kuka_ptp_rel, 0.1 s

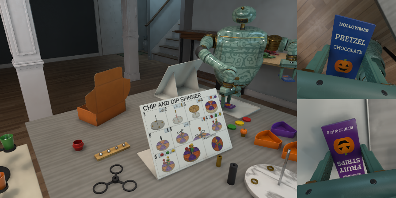R joints 95 13 -108 63 118 -84 20, 593 -94 44, 1 1 -100, 81 -59 0, 54. L joints 77 74 -61 136 133 -123 104, 358 299 188, 0 -1 -100, 1 -100 1, 64. Torso joints 272. Base. Camera 1950 -237 617, -89 -25 -39, -27 96 -1

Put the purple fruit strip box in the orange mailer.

R: PTP_REL {A1 2.85, A2 4.07, A3 0.56, A4 5.40, A5 -0.11, A6 0.60, A7 2.74}
R: GRIP(44.9)
L: PTP_REL {A1 -0.06, A2 -0.12, A3 -0.05, A4 -0.12, A5 -0.09, A6 -0.02, A7 -0.01}
L: GRIP(55.1)
